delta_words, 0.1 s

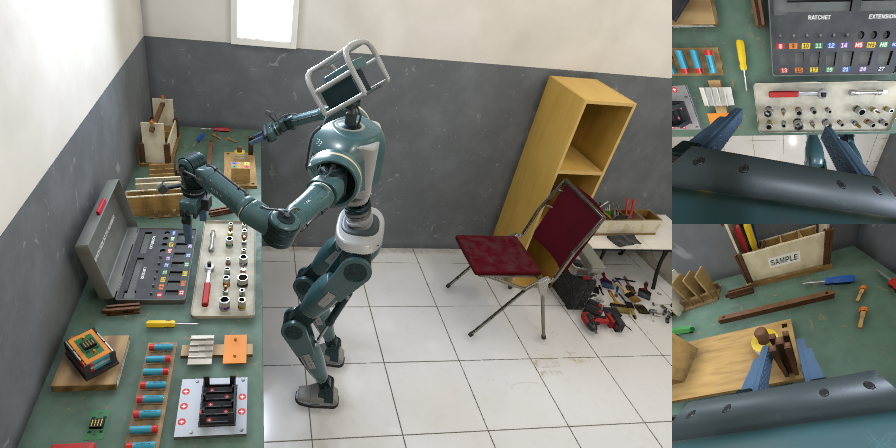R -288 1055 2221, -86 49 -15, -18 0 98, 34. L -313 870 1206, 0 100 0, 12 0 99, 110. Base. Camera 1143, 6 56 83, 99 -11 0

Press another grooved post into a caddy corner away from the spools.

R right 1 up 2 tipaway 0 close 1 L near 1 tipaway 0 B500500500
